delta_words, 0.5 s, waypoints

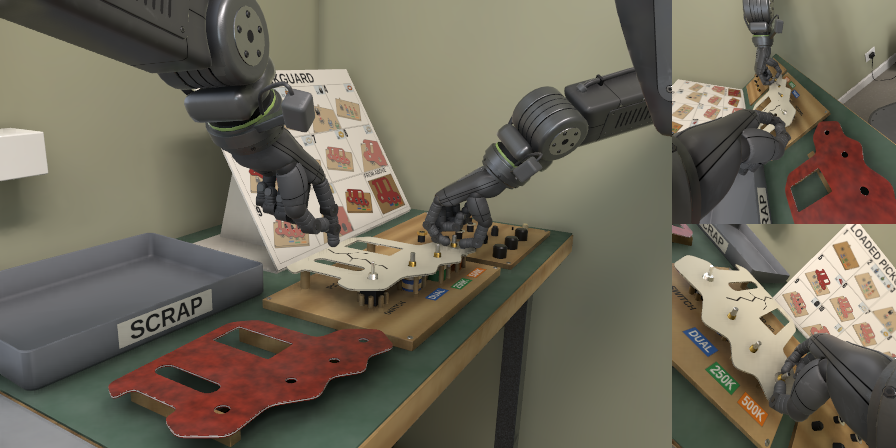R 160 245 776, -4 100 2, -90 -5 43, 5, tips 15 26 90, 15 50 92, 6 37 57, -8 33 51, -18 33 46. L -38 169 533, -4 100 -4, -52 -5 -85, 0, tips 27 -66 80, 24 -92 102, 5 -33 54, -8 -32 50, -19 -32 46. Base. Camera 273, 0 26 96, 100 -1 0

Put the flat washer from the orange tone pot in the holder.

R up 6 close 5t500503499i500497499m500501499r499501498l500501499 L right 0 open 1t500500500i500500500m500500500r500500500l500500500 B500500500
